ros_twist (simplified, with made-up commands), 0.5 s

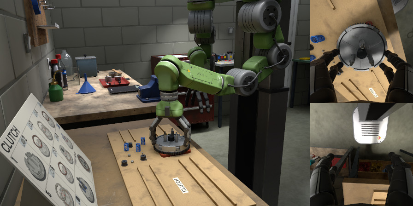R 149 -120 56, 0 0 -100, 0 100 0, 126, tips 18 -74 147, 18 74 147, -18 74 147, -18 -74 147. L 449 197 56, 1 1 -100, -81 58 0, 109, tips 18 63 147, 18 -62 146, -18 -55 147, -18 57 147. Base. Camera 820 993 430, -36 -90 -26, -92 38 -4

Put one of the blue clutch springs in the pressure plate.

right_twist: {linear: {x: 0.000, y: 0.000, z: 0.000}, angular: {x: 0.00, y: 0.00, z: 0.00}}
right_gripper: {position: 0.126}
right_thumb: {thumb_x: 0.000, thumb_y: 0.000, thumb_z: 0.000}
right_index: {index_x: 0.000, index_y: 0.000, index_z: 0.000}
right_middle: {middle_x: 0.000, middle_y: 0.000, middle_z: 0.000}
right_ring: {ring_x: 0.000, ring_y: 0.000, ring_z: 0.000}
left_twist: {linear: {x: 0.000, y: 0.000, z: 0.000}, angular: {x: 0.00, y: 0.00, z: 0.00}}
left_gripper: {position: 0.116}
left_thumb: {thumb_x: 0.000, thumb_y: 0.004, thumb_z: 0.000}
left_index: {index_x: 0.000, index_y: -0.004, index_z: 0.000}
left_middle: {middle_x: 0.000, middle_y: -0.024, middle_z: -0.002}
left_ring: {ring_x: 0.000, ring_y: 0.024, ring_z: -0.002}
cmd_vel: {linear: {x: 0.000, y: 0.000}, angular: {z: 0.000}}
